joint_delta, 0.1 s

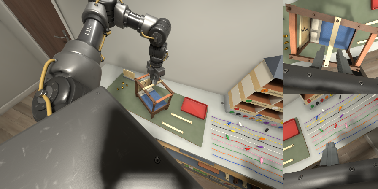R joints 117 55 -126 138 -58 -33 -21, 488 -320 1095, 57 6 -82, 9 -100 -1, 0. L joints 111 46 -118 115 -73 8 -36, 474 330 1070, 0 1 -100, -22 -98 -1, 30. Torso joints 845. Base. Head 46 53. Camera 101 54 1532, 42 43 -80, 72 -69 0

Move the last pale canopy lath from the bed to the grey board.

R500499500500500500501501 L491500496498507491498500 B500500500
